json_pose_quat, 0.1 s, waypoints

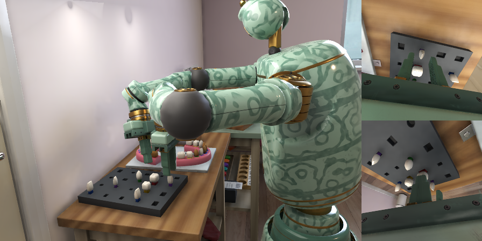R 512 189 86, -23 33 -91, -52 -84 -17, 0. L 433 224 76, 0 0 -100, 12 99 0, 32. Base. Camera 191 987 432, 25 -93 -26, -97 -24 -5
{"right": {"position": [0.512, 0.189, 0.086], "rotation": [0.134, -0.945, 0.254, 0.158], "gripper": 0.000}, "left": {"position": [0.433, 0.224, 0.076], "rotation": [0.002, -0.062, -0.998, 0.000], "gripper": 0.032}, "base": [0.000, 0.000, 0.000]}

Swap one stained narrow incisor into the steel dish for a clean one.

{"right": {"position": [0.508, 0.183, 0.046], "rotation": [0.133, -0.944, 0.255, 0.158]}, "left": {"position": [0.433, 0.224, 0.056], "rotation": [0.003, -0.066, -0.998, -0.003]}}
